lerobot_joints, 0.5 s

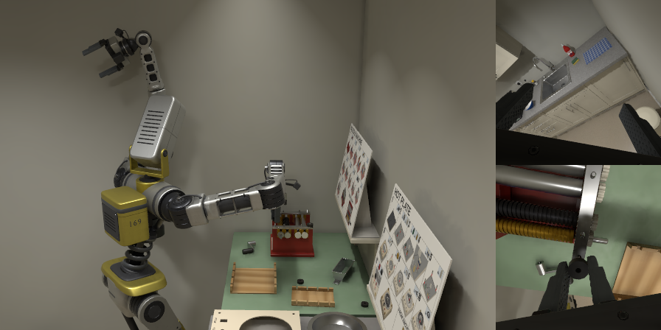R joints 107 43 -101 95 -77 90 68, 470 -204 1022, 0 1 -100, -30 -95 -1, 24. L joints 150 -9 12 43 14 104 120, -21 277 1624, -78 47 -42, 59 31 -75, 110. Torso joints 408. Base. Camera -745 -1627 1806, 58 76 -29, 79 -61 -1
{"right_j1.pos": 107.4, "right_j2.pos": 43.4, "right_j3.pos": -101.2, "right_j4.pos": 94.5, "right_j5.pos": -77.1, "right_j6.pos": 89.8, "right_j7.pos": 67.5, "right_grip.pos": 21, "left_j1.pos": 150.0, "left_j2.pos": -9.1, "left_j3.pos": 11.6, "left_j4.pos": 42.7, "left_j5.pos": 14.3, "left_j6.pos": 104.1, "left_j7.pos": 119.5, "left_grip.pos": 100, "t1.pos": 407.5, "forward.pos": 0.0, "left.pos": 0.0, "turn_left.pos": 0.0}

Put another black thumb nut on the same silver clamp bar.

{"right_j1.pos": 106.1, "right_j2.pos": 43.6, "right_j3.pos": -101.7, "right_j4.pos": 94.9, "right_j5.pos": -78.1, "right_j6.pos": 88.4, "right_j7.pos": 67.7, "right_grip.pos": 0, "left_j1.pos": 150.0, "left_j2.pos": -9.1, "left_j3.pos": 11.6, "left_j4.pos": 42.7, "left_j5.pos": 14.3, "left_j6.pos": 104.1, "left_j7.pos": 119.5, "left_grip.pos": 100, "t1.pos": 407.5, "forward.pos": 0.0, "left.pos": 0.0, "turn_left.pos": 0.0}
